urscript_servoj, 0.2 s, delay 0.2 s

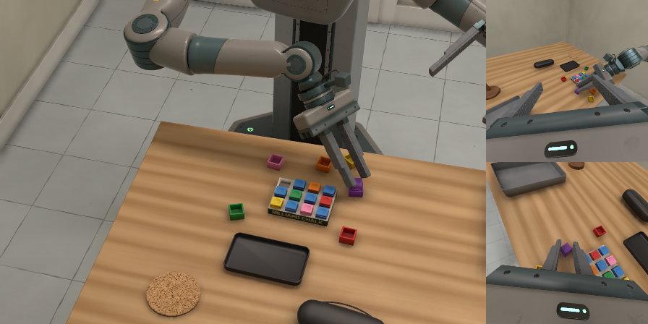R joints 79 -4 -84 94 -126 62 38, 555 323 45, 30 62 -73, 90 -43 0, 30. L joints -4 59 56 125 -79 84 5, 461 479 243, 76 -49 -43, -43 -87 22, 128. Torso joints 557. Camera 1700 604 1204, -65 -30 -69, -41 91 -1
servoj([1.3781, -0.0766, -1.4583, 1.6480, -2.1932, 1.0829, 0.6591]) # right
rq_move(196) # right
servoj([-0.0679, 1.0302, 0.9695, 2.1863, -1.3720, 1.4594, 0.0853]) # left
rq_move(0) # left
set_torso([0.557])

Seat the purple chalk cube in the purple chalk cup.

servoj([1.3670, -0.0750, -1.4650, 1.6458, -2.2035, 1.0753, 0.6582]) # right
rq_move(203) # right
